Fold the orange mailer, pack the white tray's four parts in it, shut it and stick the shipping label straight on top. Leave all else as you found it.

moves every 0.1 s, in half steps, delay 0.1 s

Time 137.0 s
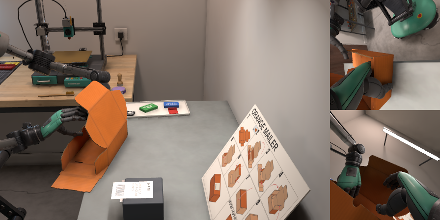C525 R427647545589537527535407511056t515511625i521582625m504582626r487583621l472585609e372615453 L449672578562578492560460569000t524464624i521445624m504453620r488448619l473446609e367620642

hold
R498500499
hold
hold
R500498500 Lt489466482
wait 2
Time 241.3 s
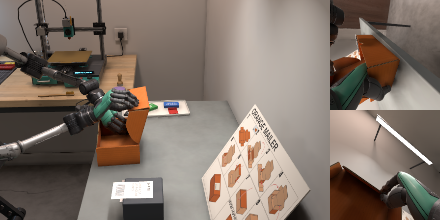C525 R474627545598520507520402502000t516539623i522552626m506553626r486552623l473550608e362641482 L459672580573567515494485599003t516466624i522447625m504449624r488452621l472450609e358626646

R488508506498500522500t502522491i498485494m499492496r501495498
R473488502497500533500t500502500i500499500m500499500r500499500
R467472499498500542500t500499500i500501500m500501500r500501500l500501500 L499526507
R476466501496498540500t500499499i499501500m501502500r500501500l500502500
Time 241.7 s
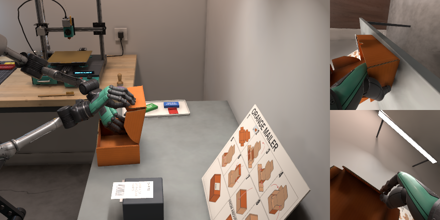C525 R469624545593535506535406504002t516537624i522554627m506554626r486553624l473550608e356644482 L459672580573567514494485599003t516466624i522447625m504449624r488452621l472450609e358626646

R488474506496498527500t500499499i499502500m501502500r500502499l500503500
R496490505t500498500i500502500m500503500r500503500l500503500
R499500502t500492500i500511499m499508499r501509499l499508500
R490500500t500487501i500517498m499512499r501519498l499512501
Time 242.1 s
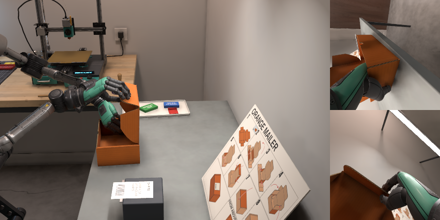C525 R466621545588546506546411506009t515534624i522558626m507558626r486557623l473555608e356644481 L459672580573567514495485599003t516466624i522447625m504449624r488452621l472450609e358626646

R471494498i499516498m498511500r501513498l499515501
R451490497t500495500i499506499l499512501
R435488494t500499500i500499500l500507500
R428490488500500503500i500497501e458508466 L501524506
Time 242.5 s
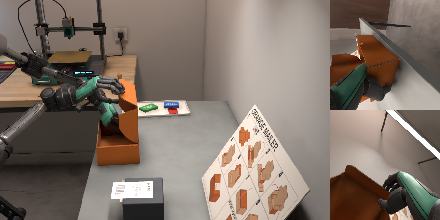C525 R457619544588546506546411505031t516524624i521571625m505569626r487570621l472571610e350646478 L459672580573567514495485599003t516466624i522447625m504449624r488452621l472450609e358626646

R433502462499498504500 L507512501511500499500
R447516432495492509500 L518498497518500499500
R466530409488480524500 L546494501516500500500
R477536400482468539500e485400332 L569494504
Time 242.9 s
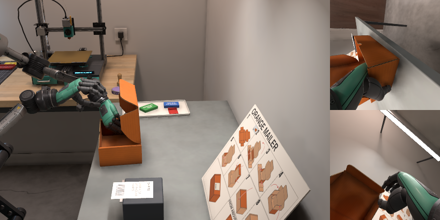C525 R445621533584554510552416512030t516524624i521569626m505569626r487570621l472572609e340643461 L463672580572567519495477597003t517466624i522446626m504449624r488453621l472450609e362625643

R481538398478462547500e500354324 L579494507
R481538403475462547500e500324344 L572496506
R482536414478466544500e497324385 L546496506
R486532422480470541500e496336422 L517498504
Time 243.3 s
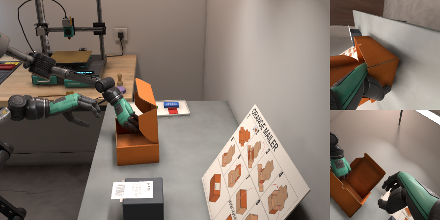C525 R441629515563576518567436537030t515524624i521569626m505569626r487570621l472572609e340620435 L476671581572567520495476597003t517466624i522446626m504449624r488453621l472450609e369623636

R489530427486472537500 Lt501468485i498519491m501507497r500502499
R491526431487476533500
R492524437488478531500 Lt500473489i499516493m501505497r500501500
R492524440486478530500 Lt501474489
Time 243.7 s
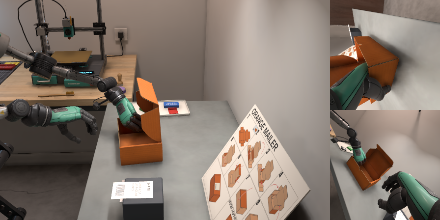C525 R438635501539590517572458556030t515524624i521569626m505569626r487570621l472572609e339593424 L477671582572566520495476597003t516466623i518446625m504449624r487453621l472450609e370622635

R490530433485474534500 Lr501502499
R487536426482468539500 Lr501502499
R487526446488472531500
R493510477
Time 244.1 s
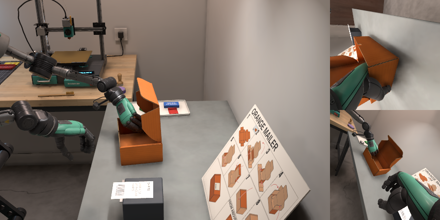C525 R434642486511599511566484574030t515524624i521569626m505569626r487570621l472572609e340590424 L477671582572566520495476597003t517466624i520446626m505449624r488453621l472450609e370622635

R498502496499496504500
hold
R499498502
hold
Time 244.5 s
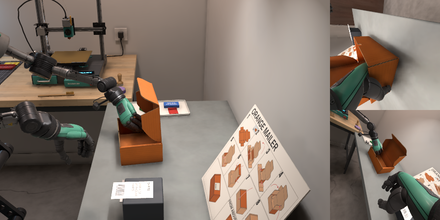C525 R434643485509599511565486575030t515524624i521569626m505569626r487570621l472572609e341591424 L477671582572566520495476597003t517466624i520446626m505449624r488453621l472450609e370622635

hold
hold
R497498500 L497498500
R494498501 L494496501
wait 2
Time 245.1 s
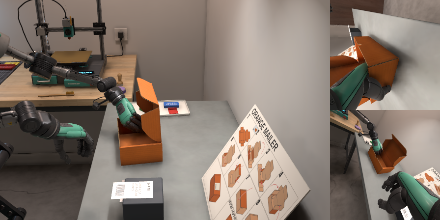C525 R433642485509599511565486575030t515524624i521569626m505569626r487570621l472572609e340590424 L476670582572566520495476597003t517466624i520446626m505449624r488453621l472450609e370622636

Lt499474489r500501500
Lt499477491i500515493
Lt499489497i500507498m500502499r500501500
Lt501500500i500499500m500499500r500500499
Lt500501500r500499500l500499500
Lt500501500i500498500m500498500r500498500l500498500
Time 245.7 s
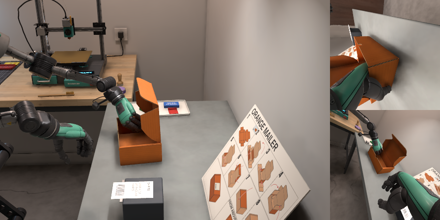C525 R433642485509599511565486575030t515524624i521569626m505569626r487570621l472572609e340590424 L476670582572566520495476597007t517468624i520444626m505447624r488452621l473450609e370622636

Lt500501500i500498500m500498500r500497500l500497500
L500500500t500503499i500496500m500496500r500496500l500495500
Lt499509499i500488499m500488500r500487501l499488500
Lt498513500i501485499m500486500r500483501l500479500
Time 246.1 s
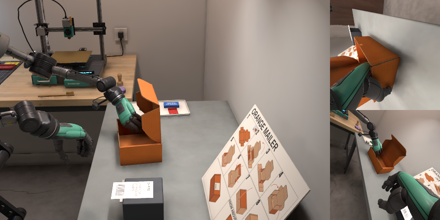C525 R433642485509599511565486575030t515524624i521569626m505569626r487570621l472572609e340590424 L476670582572566520495476597017t517472624i520439626m504442624r488445622l472443609e370622636

Lt498515501i501483500m500482501r500481500l499479500
Lt499516501i501484500m500481501r500482500l500483500
Lt500510500l501486500
Lt500504500m500492500r500489500
